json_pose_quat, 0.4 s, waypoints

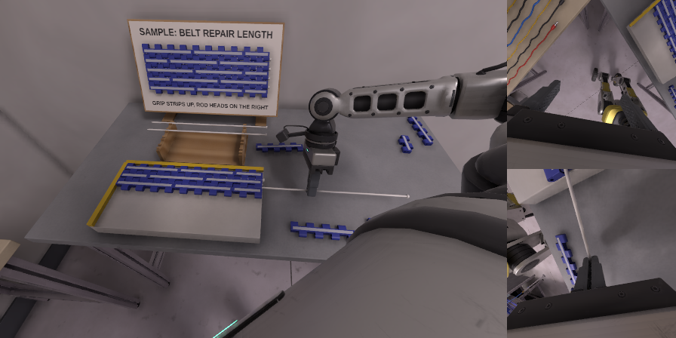R 273 -316 44, -34 24 -91, 74 -53 -42, 3. L 270 300 371, 0 0 -100, 0 -100 0, 110. Base. Head -32 51. Camera 104 -40 483, 54 -33 -78, -53 -85 0
{"right": {"position": [0.273, -0.316, 0.044], "rotation": [0.191, -0.868, -0.447, 0.099], "gripper": 0.003}, "left": {"position": [0.270, 0.300, 0.371], "rotation": [0.000, -1.000, 0.000, 0.000], "gripper": 0.110}, "base": [0.000, 0.000, 0.000], "head": [-0.554, 0.889]}

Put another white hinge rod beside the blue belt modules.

{"right": {"position": [0.311, -0.263, 0.044], "rotation": [0.191, -0.868, -0.447, 0.100], "gripper": 0.000}, "head": [-0.552, 0.889]}
